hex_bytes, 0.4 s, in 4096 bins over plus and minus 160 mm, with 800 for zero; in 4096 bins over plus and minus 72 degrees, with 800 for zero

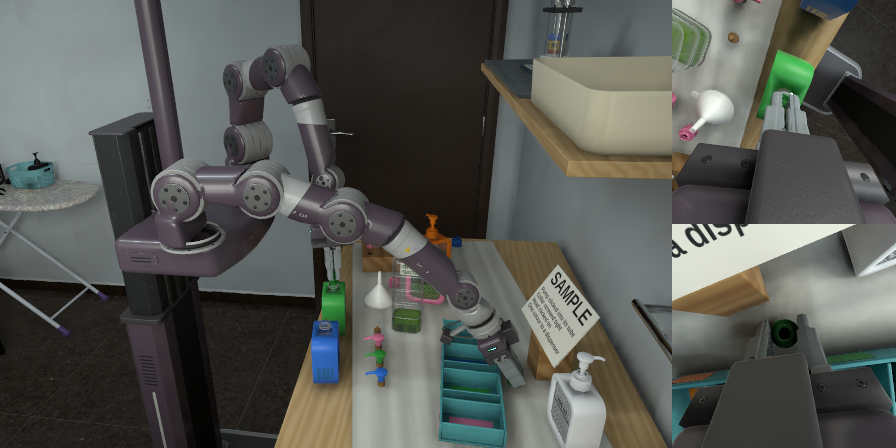R 350 709 843, 53 84 -11, -21 0 -98, 31. L -22 588 1067, 3 98 -18, -99 0 -14, 7. Base. Camera 742, -1 40 92, 100 3 0

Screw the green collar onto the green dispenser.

800800800800800800FFF800800800800800800FFF800800800
